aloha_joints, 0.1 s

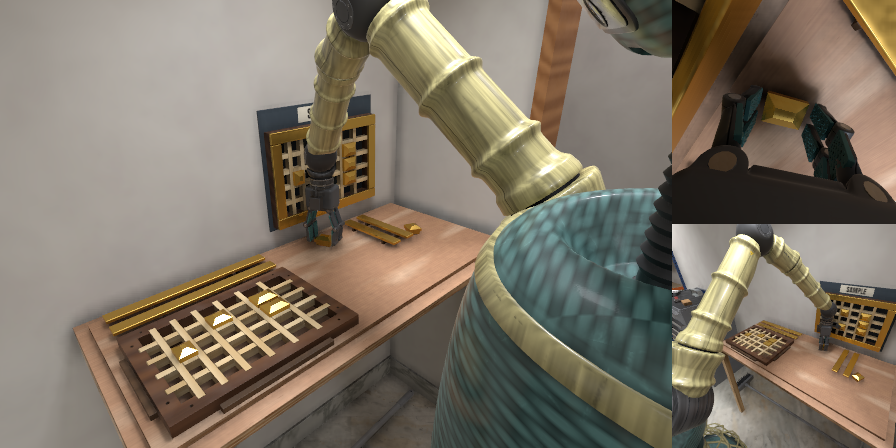R joints 137 1 -27 98 25 -45 38, 736 -467 42, 0 0 -100, -98 -20 0, 64. Torso joints 511. Camera 96 336 533, 55 -73 -41, -81 -59 -3
[2.383, 0.018, -0.475, 1.713, 0.444, -0.778, 0.672, 0.57, 0.511]

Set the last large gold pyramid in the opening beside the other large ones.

[2.384, 0.016, -0.475, 1.716, 0.445, -0.773, 0.672, 0.57, 0.511]
